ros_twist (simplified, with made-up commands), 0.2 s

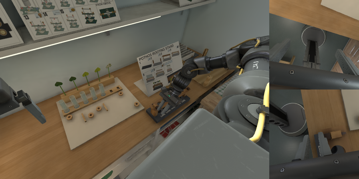R 338 -443 999, 4 54 -84, 100 -7 0, 22. L 379 75 1349, 0 0 -100, 0 -100 0, 110. Base. Head -40 46. Camera 112 -52 1615, 53 -45 -72, -64 -77 0

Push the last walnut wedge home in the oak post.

right_twist: {linear: {x: -0.011, y: 0.002, z: 0.029}, angular: {x: 0.00, y: 0.00, z: 0.00}}
right_gripper: {position: 0.022}
left_twist: {linear: {x: 0.000, y: 0.000, z: 0.000}, angular: {x: 0.00, y: 0.00, z: 0.00}}
left_gripper: {position: 0.110}
cmd_vel: {linear: {x: 0.000, y: 0.000}, angular: {z: 0.00}}
head: {pan: 0.00, tilt: 0.00}
